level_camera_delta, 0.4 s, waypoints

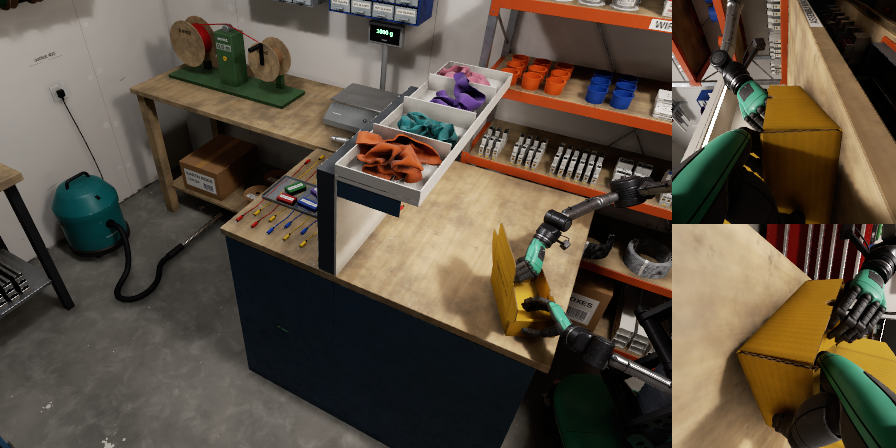R 554 1084 1088, -73 67 12, -3 14 -99, 3, tips 12 37 123, 17 55 124, 5 54 122, -13 53 121, -27 57 108. L 552 1073 897, -71 56 42, -33 26 -91, 54, tips 14 -13 124, 20 -84 125, 4 -81 125, -13 -79 122, -28 -80 109. Base. Camera 1982, 1 63 78, 100 -1 0

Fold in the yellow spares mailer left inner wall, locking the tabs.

R500500500500500500497t506536481i503484493m500490494r501497499l500500500 L493509497483481493482t501489499i501509500m500506500r500505500l500504500 B500500500
